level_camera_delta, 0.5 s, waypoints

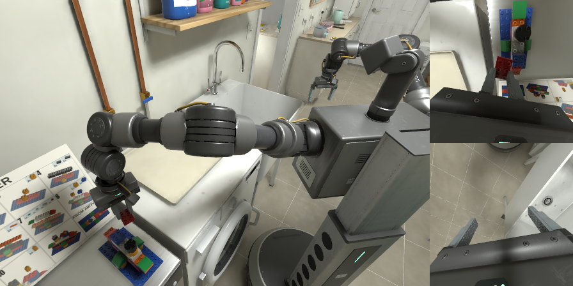R 608 591 1140, 0 100 0, -99 0 -15, 110. L -246 585 386, 0 100 1, -77 1 -63, 25. Base. Camera 733, 2 63 77, 100 -3 0

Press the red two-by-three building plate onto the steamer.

R499500500 L480527459499469500475 B500500500
